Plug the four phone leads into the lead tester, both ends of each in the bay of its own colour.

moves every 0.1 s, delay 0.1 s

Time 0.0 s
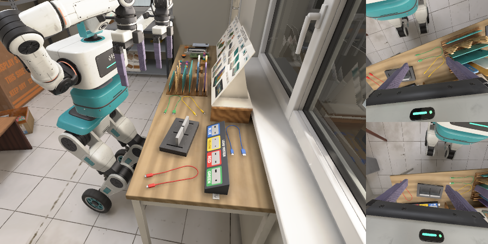C537 R454589437500600500532500595128e399536388 L478602505500600500532500595128e474548579

hold
B496500504
B485500515
B471499529
R498499502 L498499502 B458498542
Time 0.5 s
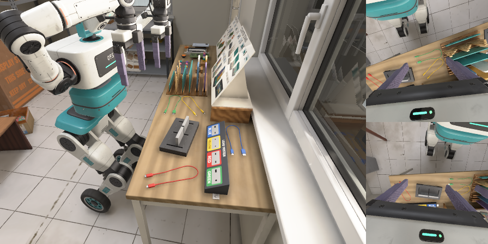C537 R452590442500600500528500596128e398536391 L472603511500600500527500596128e464548585

B448498552
B443497557
B442497558
R500500500 B445497556
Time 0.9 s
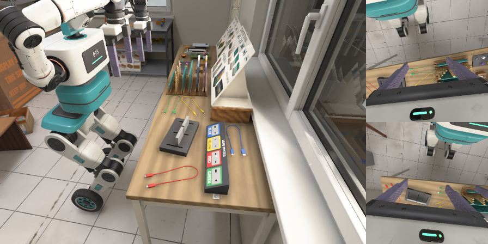C537 R436589461500600500511500599128e393536401 L444602532500600500511500599128e424548603

L500500500 B452498549
B462498539
B475499526
R501501498 B489500512
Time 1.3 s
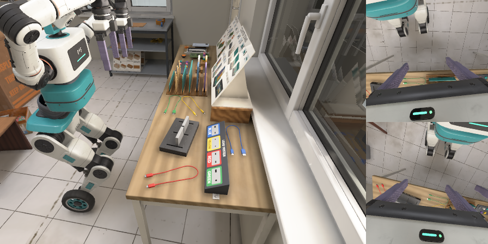C537 R423589472500600500499500600128e388536407 L422602544500600500498500600128e393548612

L502501499 B499500500
L502501499 B504500491
B505500485
B506500480
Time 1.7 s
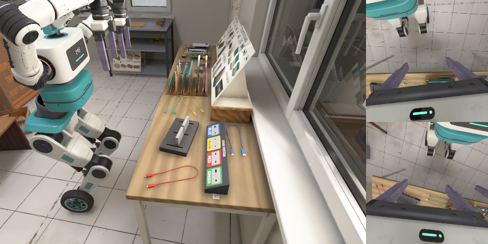C537 R423589470500600500501500600128e386536406 L424602542500600500500500600128e396548611

B507500474
R500500499 L501500499 B509500468
B510500462
B512499457
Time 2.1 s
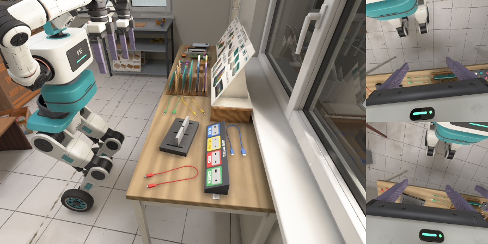C537 R423589462500600500510500599128e380536402 L431602533500600500510500600128e410548604

B514499452
B515499447
B516499442
B518499437
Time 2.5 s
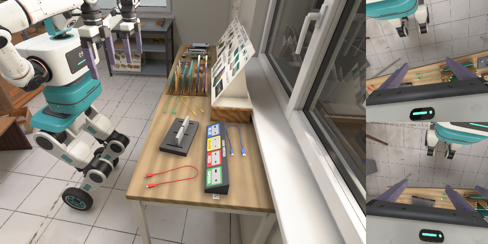C537 R421589448500600500526500596128e369536395 L440602517500600500526500597128e432548590

R500500499 B519499433
L500500499 B520499430
B521499427
B522498424
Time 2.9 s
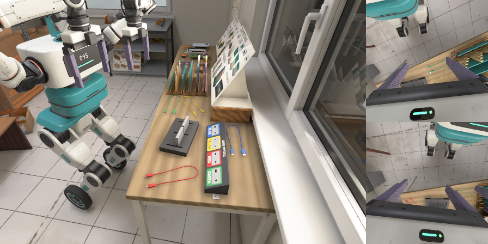C537 R415589430500600500547500588128e353536390 L449602493500600500546500589128e457548567

B522498422
B522498420
B523498419
B524498418
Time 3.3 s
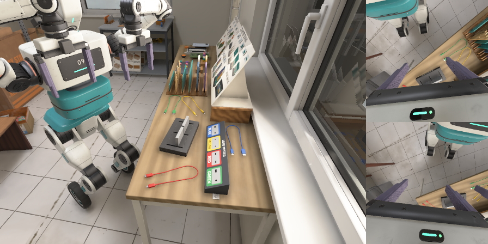C537 R404589411500600500567500574128e334536388 L452602465500600500567500574128e478548534

B524499417
B523499417
B523498418
B523498420
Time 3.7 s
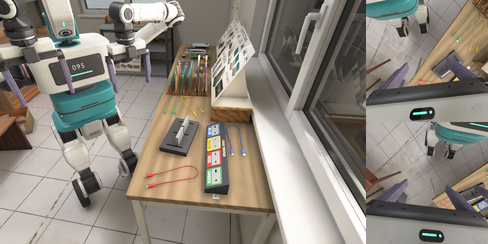C537 R388589396500600500584500554128e314536392 L449602435500600500584500555128e491548495

B523498421
B522498422
B521499425
B521499428
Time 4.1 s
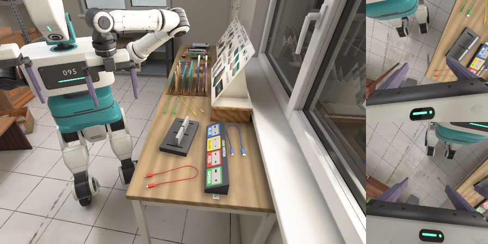C537 R368589385500600500595500530128e297536399 L436602406500600500595500530128e494548457

B520499431
B519499434
B517499438
B516499443
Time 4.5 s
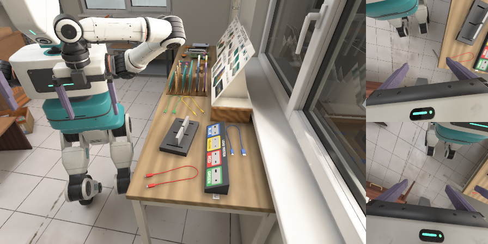C537 R351589380500600500599500510128e285536409 L423602388500600500599500511128e489548425

B515499448
B514499453
L501500500 B512500458
B510500464
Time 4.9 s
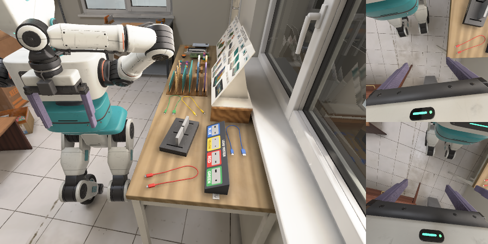C537 R340589379500600500600500497128e277536417 L412602377500600500600500498128e481548403

B508500470
R501500500 B507500476
B506500481
B504500487
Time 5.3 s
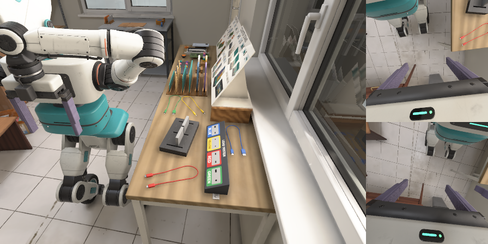C537 R334589379500600500599500490128e274536422 L405602372500600500599500490128e476548392

B501500494
L501500501 B500500500
B501500506
B503500513
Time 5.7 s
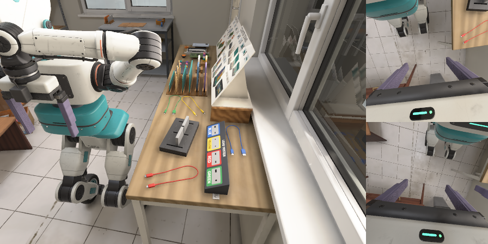C537 R333589379500600500599500489128e273536422 L405602371500600500599500490128e476548391

B504500519
B505500525
R501500500 B505500530
B506500536
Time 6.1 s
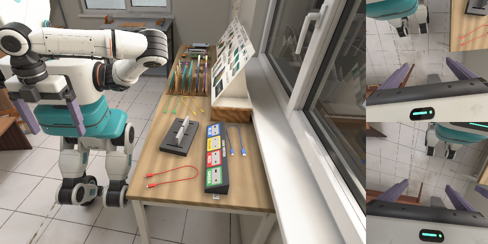C537 R339589374500600500600500497128e277536412 L411602371500600500600500497128e481548397

B508500541
B509500547
R500500499 B510501552
B510501556
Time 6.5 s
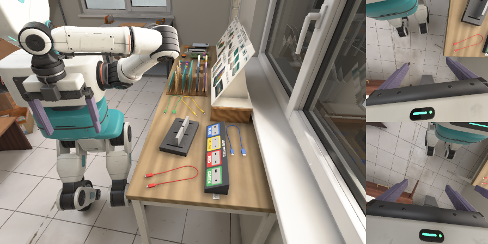C537 R352589365500600500599500511128e284536394 L424602373500600500599500511128e489548408

R501500500 L501500500 B511501560
B512500565
B512500569
B513501572
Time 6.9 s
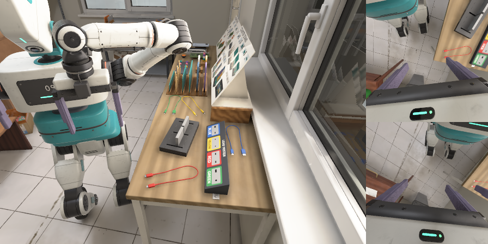C537 R372589357500600500595500531128e300536372 L440602379500600500595500531128e497548426

B514501574
B514501577
B514501579
L500500501 B515501580
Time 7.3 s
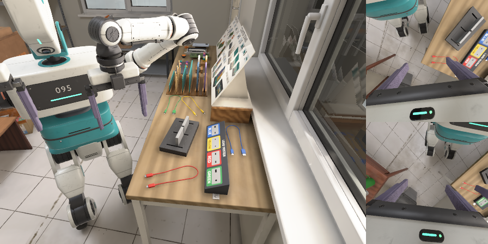C537 R397589352500600500585500552128e323536349 L458602390500600500585500553128e502548449

B515501582
B515501583
B515502583
B515502582
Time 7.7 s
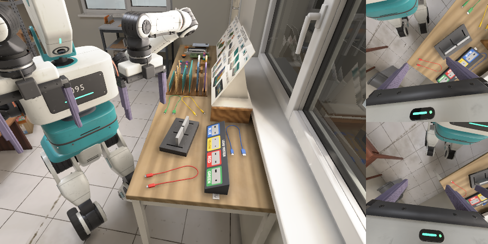C537 R424589354500600500569500572128e354536332 L473602406500600500569500573128e501548475

B515501582
B515501581
R500500500 B514501579
B514501577
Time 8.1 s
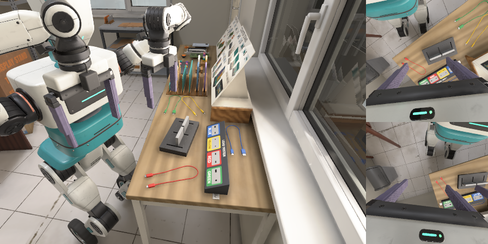C537 R449589362500600500549500587128e387536324 L484602425500600500548500588128e493548498

B514501574
B513501571
B512500569
B512500565
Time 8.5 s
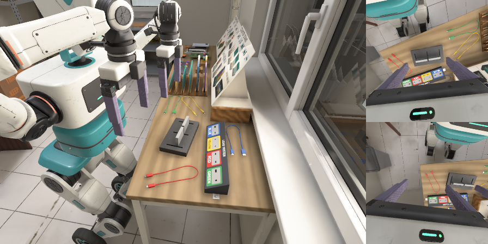C537 R470589375500600500528500596128e417536323 L489602444500600500527500596128e482548517

B511501561
B510501556
B510500552
B509500547
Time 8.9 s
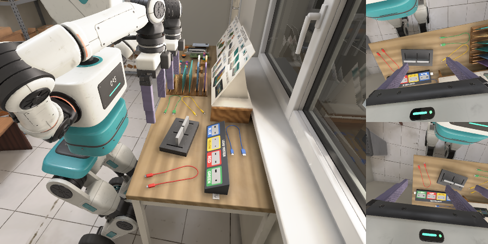C537 R483589388500600500510500599128e441536327 L490602459500600500510500600128e470548530

R500500499 B508500542
B506501536
B505501530
B505500525
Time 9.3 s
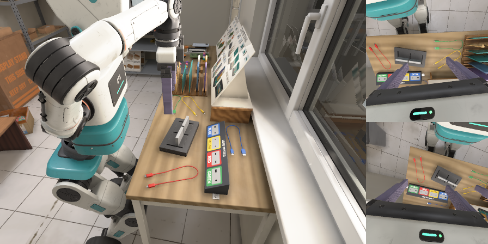C537 R491589397500600500499500600128e456536333 L490602469500600500498500600128e461548538

L500500499 B504499519
R500500499 B502500513
R499500499 L500499499 B501500506
hold
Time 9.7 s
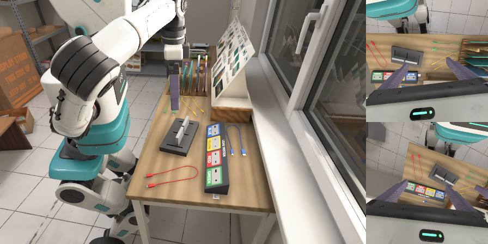C537 R493589401500600500494500600128e461536335 L489602473500600500494500600128e458548540

hold
hold
hold
hold
hold
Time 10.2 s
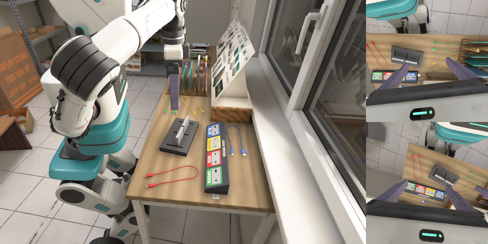C537 R493589401500600500494500600128e461536334 L489602472500600500494500600128e458548539

R504504500500500500460 L502499500499498500460
R509508501500501500460 L504499501497495501460
R517514502500506500460 L507499502494491502460
R524519502500512500500 L509498502492488503500
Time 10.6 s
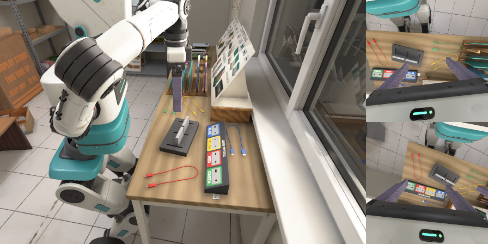C537 R498593401500600500498500600128e463537335 L491602473499600495486505599117e458550541

R528522502500516500500 L510497502492486503460
R530523502500518499460e511503510 L511496501492485503460
R531523503500518499460e511502512 L511496501491485503460
R532523503500518499466e514504513 L511497502491486503476
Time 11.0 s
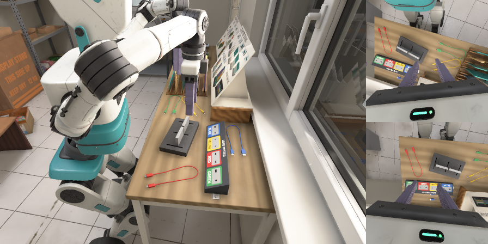C537 R511603402499600500525500597047e469539340 L496600473497598481464516592037e456553545

R533523503500518499500e515506514 L511497502491486503500
R533523503500518499500 L511497502491485503500
R533522503500518499500 L511496502491485503500
R533522503500518499500 L511496502491485503500
